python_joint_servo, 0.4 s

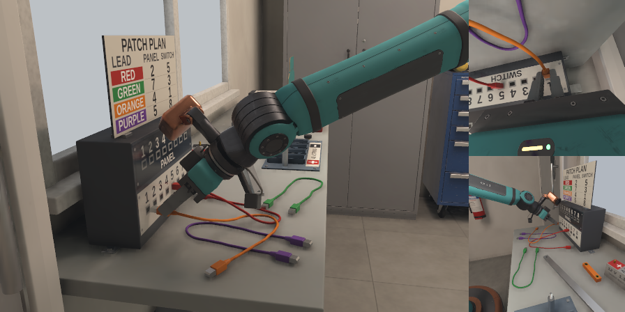R joints -12 -6 119 -35 24 45, 722 91 67, 75 -8 -66, 10 99 0, 14. Camera 526 750 349, 11 -95 -27, -99 -11 -2
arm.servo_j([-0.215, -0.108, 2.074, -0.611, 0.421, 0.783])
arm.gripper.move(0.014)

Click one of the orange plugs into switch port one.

arm.servo_j([-0.208, -0.086, 2.044, -0.551, 0.443, 0.720])
arm.gripper.move(0.000)
